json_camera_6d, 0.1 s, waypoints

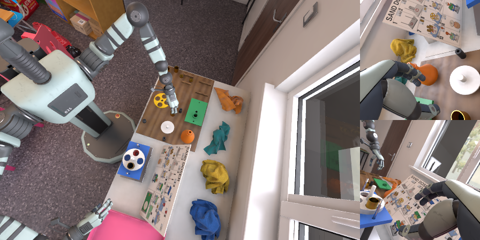R -333 368 711, 20 -29 93, 86 -40 -31, 50, tips 13 8 105, 20 71 105, 5 71 105, -8 34 55. L -55 -73 985, -9 35 93, -48 -84 26, 44, tips 12 -11 105, 20 -68 106, 5 -68 105, -8 -34 55. Base. Camera 1829, 10 -35 -93
{"right": {"position": [-0.333, 0.368, 0.711], "rotation": [-0.468, -0.867, -0.172, 0.861, -0.403, -0.312], "gripper": 0.050, "thumb": [0.013, 0.008, 0.105], "index": [0.020, 0.071, 0.105], "middle": [0.005, 0.071, 0.105], "ring": [-0.008, 0.034, 0.055]}, "left": {"position": [-0.055, -0.073, 0.985], "rotation": [-0.871, 0.427, -0.242, -0.482, -0.835, 0.264], "gripper": 0.044, "thumb": [0.012, -0.011, 0.105], "index": [0.020, -0.068, 0.106], "middle": [0.005, -0.068, 0.105], "ring": [-0.008, -0.034, 0.055]}, "base": [0.000, 0.000, 0.000]}

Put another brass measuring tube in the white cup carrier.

{"right": {"position": [-0.333, 0.369, 0.711], "rotation": [-0.460, -0.872, -0.165, 0.866, -0.399, -0.302], "gripper": 0.050, "thumb": [0.013, 0.008, 0.105], "index": [0.020, 0.071, 0.105], "middle": [0.005, 0.071, 0.105], "ring": [-0.008, 0.034, 0.054]}, "left": {"position": [-0.046, -0.082, 1.011], "rotation": [-0.884, 0.403, -0.236, -0.457, -0.849, 0.263], "gripper": 0.046, "thumb": [0.012, -0.010, 0.105], "index": [0.020, -0.068, 0.105], "middle": [0.005, -0.068, 0.105], "ring": [-0.008, -0.034, 0.055]}, "base": [0.000, 0.000, 0.000]}
